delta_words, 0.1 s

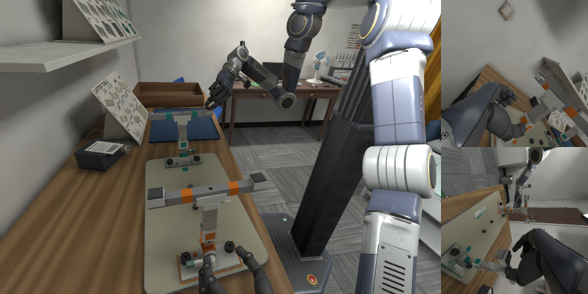R -27 243 715, -69 68 -23, 29 -3 -96, 21, tips 15 22 124, 15 72 126, 6 44 74, -10 40 65, -21 40 59. L 28 365 214, -42 7 91, 91 6 41, 51, tips 15 -14 124, 21 -80 126, 4 -80 126, -12 -80 122, -27 -82 109. Base. Camera 1298, 3 51 86, 100 -5 0

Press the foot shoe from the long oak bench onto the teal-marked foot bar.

R up 5 away 1 tipright 1 close 4t500503501i500495500m500500501r500500501l500500500 Lt500500500i500500500m500499500r500499500l500500500 B500500500
